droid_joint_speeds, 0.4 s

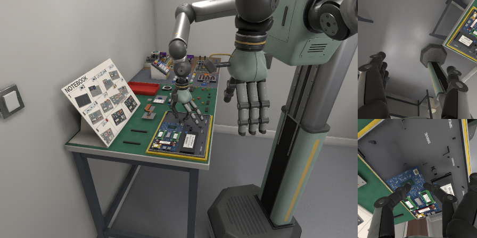R joints 79 28 -107 103 -68 -16 27, 453 -104 73, 3 3 -100, -73 68 0, 26, tips 0 -23 145, 23 102 129, 0 20 147, -23 103 129. L joints 150 66 -138 128 -84 22 -126, 397 361 359, 0 0 -100, 1 -100 0, 126, tips 0 76 145, 23 -74 147, 0 -74 147, -23 -74 147. Torso joints 889. Base. Camera 615 798 620, -14 -84 -52, -99 17 0

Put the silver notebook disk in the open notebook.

[0.01, 0.45, 0.00, 0.01, 0.05, 0.03, 0.26, 0.89, 0.000, 0.013, -0.005, 0.000, -0.006, 0.007, 0.000, -0.019, -0.005, 0.000, -0.004, 0.001, -0.01, 0.00, 0.00, 0.00, 0.00, 0.00, 0.00, 0.00, 0.000, 0.000, 0.000, 0.000, 0.000, 0.000, 0.000, 0.000, 0.000, 0.000, 0.000, 0.000, 0.002, 0.000, 0.000, 0.000]
